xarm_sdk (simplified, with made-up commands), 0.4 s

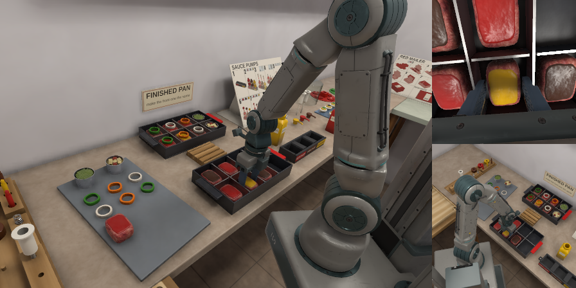R 206 -254 37, 0 0 -100, -82 -57 0, 53. Base. Camera 473 369 578, -19 -83 -53, -98 15 12
arm.set_servo_cartesian([206.2, -253.7, 37.0, 179.9, -0.1, -55.2])
arm.set_gripper_position(411)
base.move(0.0, 0.0, 0.0)

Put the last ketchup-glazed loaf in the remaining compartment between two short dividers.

arm.set_servo_cartesian([209.2, -252.2, 74.8, 179.9, -0.2, -55.2])
